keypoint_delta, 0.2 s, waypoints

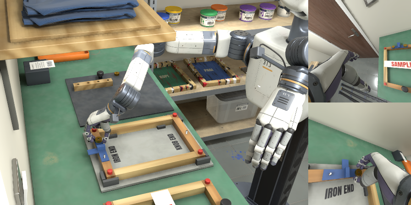R -165 861 1031, 0 100 0, -99 0 17, 30, tips 16 24 124, 23 70 126, 6 69 126, -10 41 62, -22 40 56. L 264 513 611, 0 100 0, 59 0 81, 96, tips 15 12 123, 21 -106 124, 4 -106 125, -13 -107 122, -28 -104 102. Base. Camera 924, 3 56 83, 100 -5 0

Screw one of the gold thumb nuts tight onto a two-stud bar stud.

R500499500495501521506501480t500500500i500499500m500500500r500500502l500500501 L500500500502499499499499501 B500500500
